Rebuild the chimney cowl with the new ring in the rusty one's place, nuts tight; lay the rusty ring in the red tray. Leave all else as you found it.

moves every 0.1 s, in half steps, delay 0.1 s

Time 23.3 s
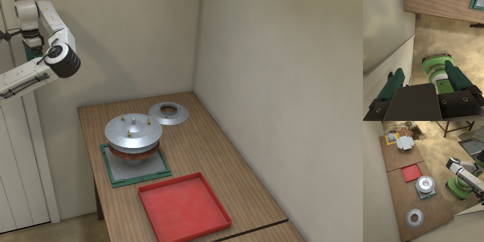C535 R354684591500600500563500423094e405644529

hold
R500496500
R500488500e500488500
R500476500e500476500
R500464500e500464500
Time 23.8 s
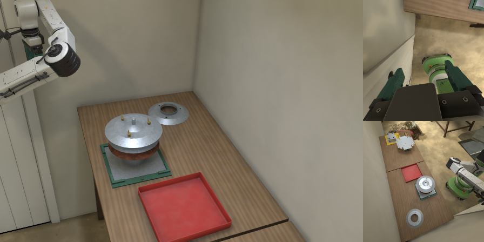C535 R354682592500600500563500423094e405643529

R500456500e500458500
R499446498e498452501
R499448498e498452501
R500452500e498454501
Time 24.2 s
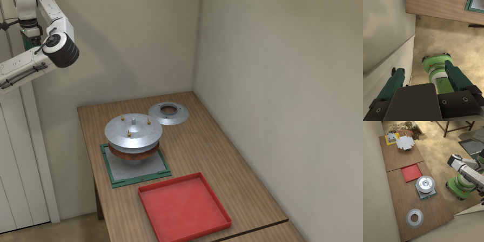C535 R354672591500600500563500423094e404634529

R500458500e500458500
R500460500e500460500
R500462500e500460500
R500460500e500460500
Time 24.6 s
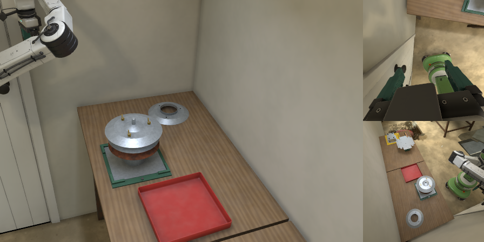C535 R355663592500600500563500423094e404624529

R499458498e500460500
R499460498e500460500
R500460500e500460500
R500460500e500460500
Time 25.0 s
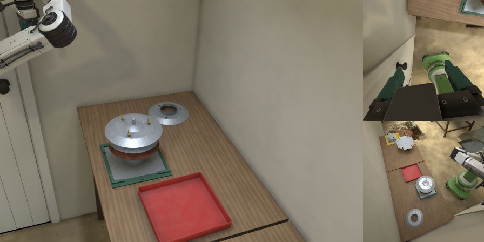C535 R354654591500600500563500423094e404616529

R498458501e500460500
R498460501e500460500
R500460500e500462500
R499462498e502462499
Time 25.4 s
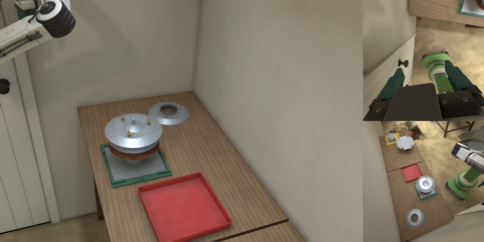C535 R354646592500600500563500423094e404607529

R499464498e502462499
R500470500e502464499
R500480500e502476499
hold
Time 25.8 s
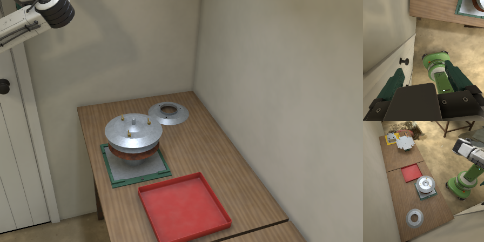C535 R354639591500600500563500423094e404599529

hold
hold
hold
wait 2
B503498500
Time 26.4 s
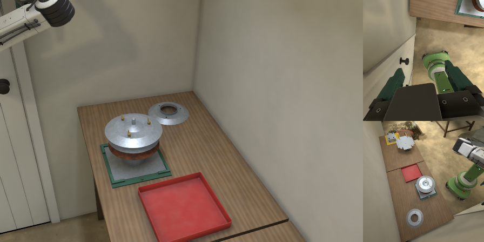C535 R354638591500600500563500423094e405598529

B508495500
B514492500
B519489500
B523487500
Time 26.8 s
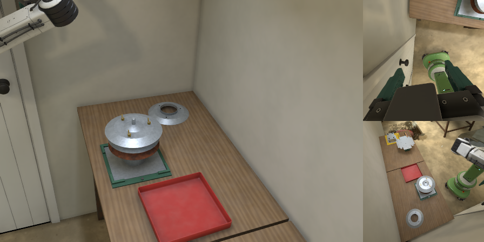C535 R357638592500600500563500423094e408598529

B527484500
B530482500
B533481500
B535480500
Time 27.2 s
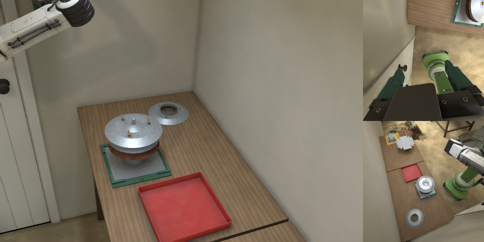C535 R370638594500600500563500423094e422598531

B536479500
B536479500
B535479500
B534480500
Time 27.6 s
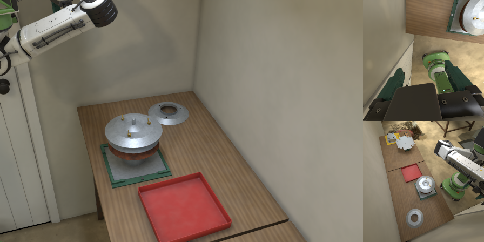C535 R390638597500600500563500423094e440598534

B532481500
B529483500
B525485500
B521488500
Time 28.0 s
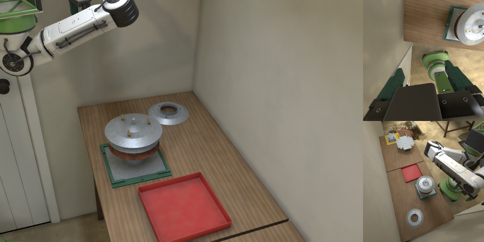C535 R405638599500600500563500423094e457598537

B516491500
B511493500
B506496500
hold
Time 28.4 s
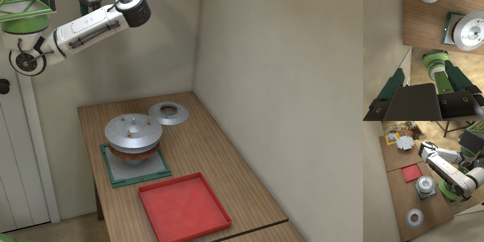C535 R415638601500600500563500423094e465598538

hold
hold
hold
hold
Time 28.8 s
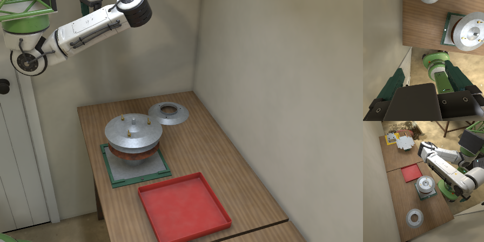C535 R416638601500600500563500423094e466598538

hold
R510512486500512500500
R521524473500524500500
R528534462500530500500
R531538459500534500500
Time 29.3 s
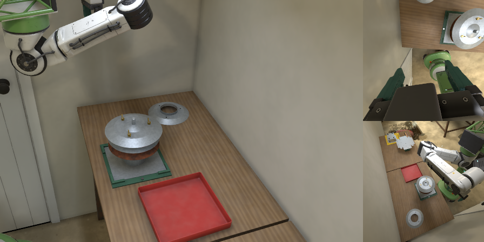C535 R418640598500600500556500417094e467599534

R535540456500538500500
R535538456500538500500
R535538456500538500500
R535540458500536500500
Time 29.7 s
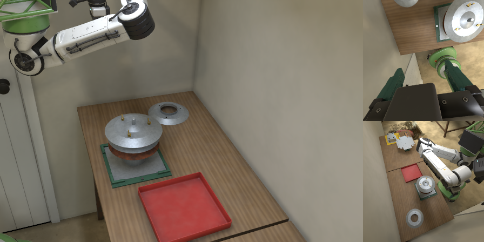C535 R425649589500600500532500405094e469602521

R535540456500536500500
R533540457500538500500
R533538457500538500500
R535538458500536500500
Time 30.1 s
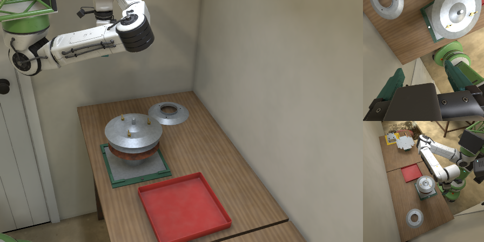C535 R432658580500600500505500400094e470607506

R535540456500536500500e487514437
R535540456500538500500
R535538456500538500500
R535540458500538500500
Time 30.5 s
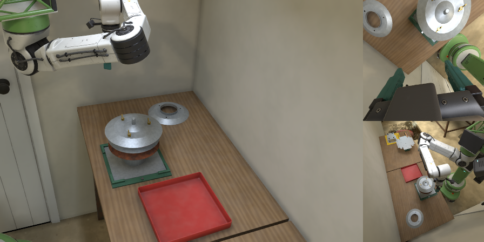C535 R440666571500600500477500403094e467610493

R533540457500536500500
R533540457500536500500
R535538456498538501500
R535538458498538501500
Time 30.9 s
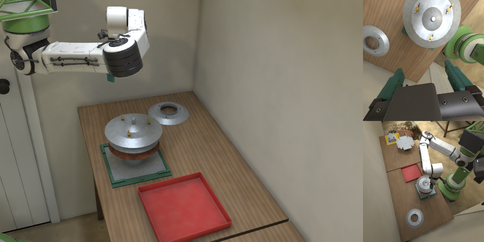C535 R447675561500600500451500413094e463615480

R535540458499536498500
R535540456499536498500
R535540456500538500500
R535538456500538500500
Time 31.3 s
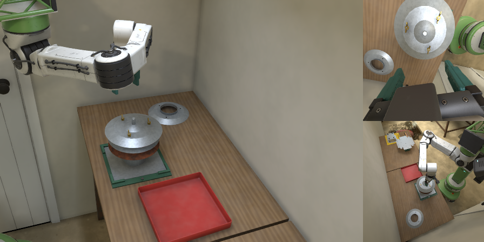C535 R455684552500600500429500430094e459620470

R535538456500538500500
R531538459500536500500
R529534464500530500500
R523526472499524498500
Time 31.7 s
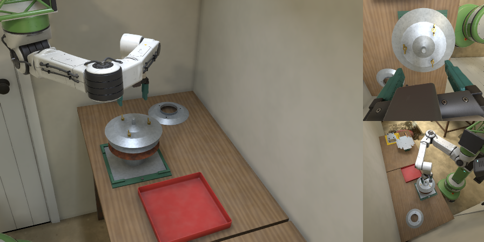C535 R462693543499600500412500452094e453624462

R512514484499514498500
R505504494
R501500498500500500500
hold
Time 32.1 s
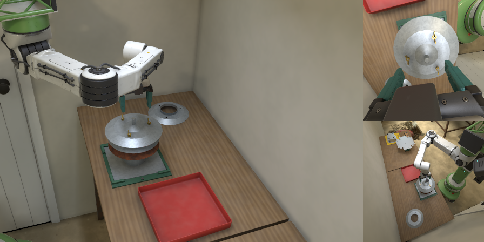C535 R466696539500600500407500463094e451626459

R502500501500500500460
R522502510500500500460
R541510519500500500460
R553534523500502500500
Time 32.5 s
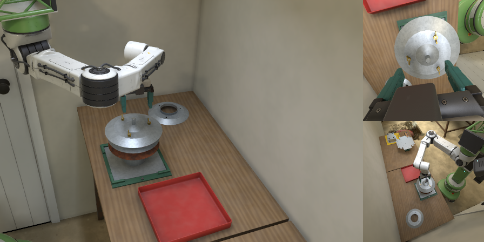C535 R467696539500600500407500463094e452627460

R553558523500502500460
R534566517500502500460
R514560506500500500460
R502546501502500499460
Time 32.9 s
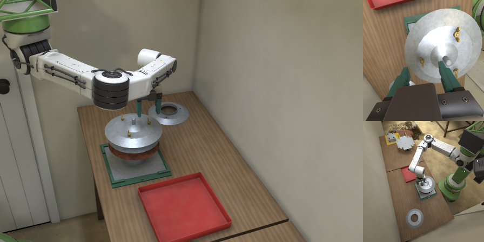C535 R477705544499600500407499464067e457633466

R500534500501500498465
R500518500499500498500
hold
hold
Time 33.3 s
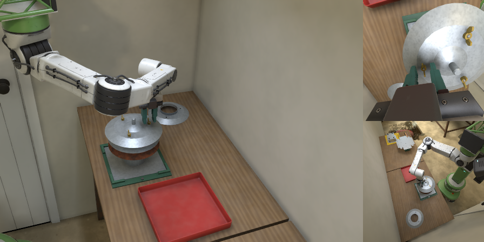C535 R478715544500600500407500464026e458638467

R499498498500500500482
hold
hold
hold
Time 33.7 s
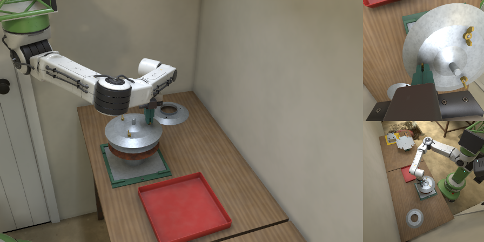C535 R478715544500600500407500464005e458638467

hold
hold
R498498501500454500500
R498498501500410500500
R498498501500392500500
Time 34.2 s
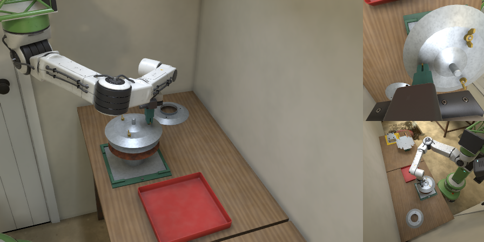C535 R478715544500600500412500453002e458637467

R498498501500390500500
R498498501500390500500e502500501
R498498501500396500510
R498498499500434500507
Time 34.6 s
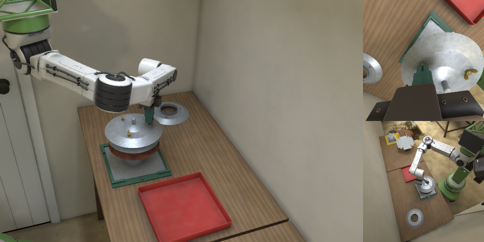C535 R478715544500600500473500404002e458636467

hold
R498498499500496500500
R500500500
hold
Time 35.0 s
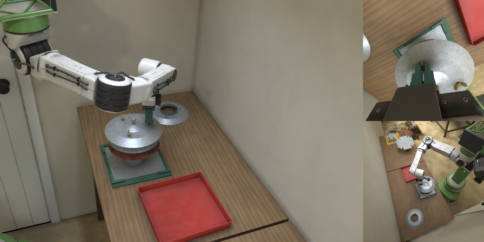C535 R478715544500600500502500400008e458635467

hold
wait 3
R500486500
R499476498
R500480485
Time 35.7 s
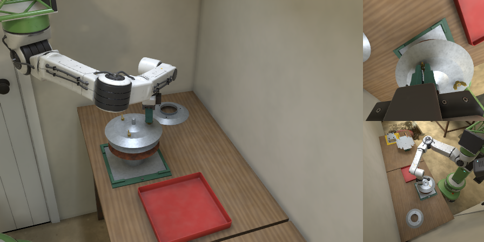C535 R478713544500600500502500400008e458635467

R500494473500500500492
R501508475
R504520486
R524518503
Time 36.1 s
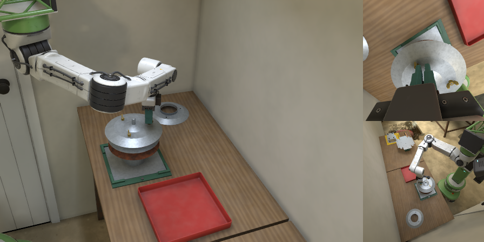C535 R478712540500600500502500400008e455633463

R540508515
R530502529
R508500539
R489500541
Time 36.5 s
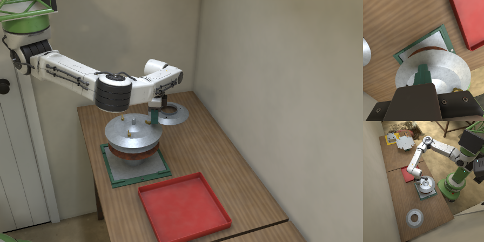C535 R484715544500600500502500400000e458635467

R476498532
R463498516
R456498505
R453500496
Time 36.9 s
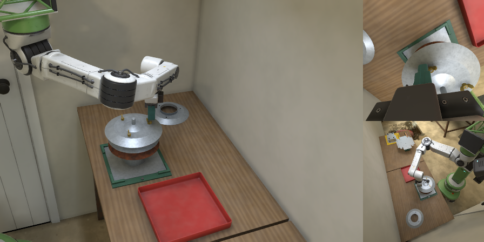C535 R480714549501600500502500400000e461635471

R463500482
R478500469
R494498460
R508498458
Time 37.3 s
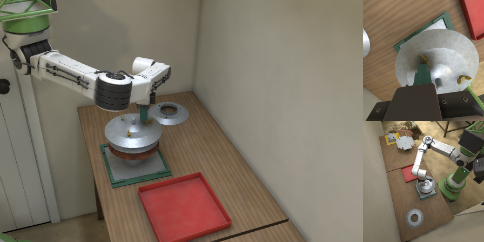C535 R472714545500600501502501400000e458635467

R523500466
R536500483
R543500495
R546500507
